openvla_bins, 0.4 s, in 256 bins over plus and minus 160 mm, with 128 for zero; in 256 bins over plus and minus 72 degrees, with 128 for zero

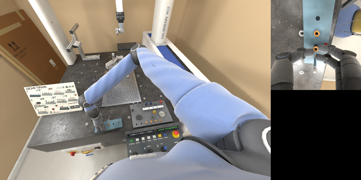R -293 314 841, -1 66 75, 22 74 -64, 6, tips 0 -17 159, 15 15 161, -15 9 159. Base. Camera 873, 0 -66 -75

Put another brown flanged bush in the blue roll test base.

128 129 129 128 128 128 0 128 128 128 128 128 128 128 128 128 128 128 128
